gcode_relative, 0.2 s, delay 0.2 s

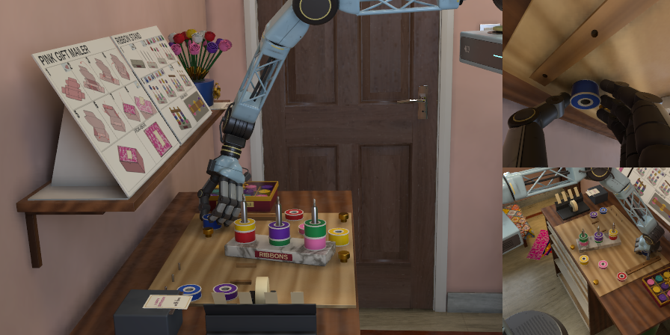R 848 -222 47, 32 30 -90, -63 78 3, 50, tips 0 -40 176, 30 32 178, 0 34 178, -30 32 178. Camera 799 1703 680, -3 -97 -25, -100 5 -4

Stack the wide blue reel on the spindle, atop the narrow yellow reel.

G91 G1 X-6.1 Y15.5 Z23.4 A0.1 B-0.1 C-6.4 S34.3
M100 (thumb) 0.0 -1.4 1.2
M100 (index) 0.0 -1.3 0.2
M100 (middle) 0.0 -1.1 0.1
M100 (ring) 0.0 -1.4 0.2
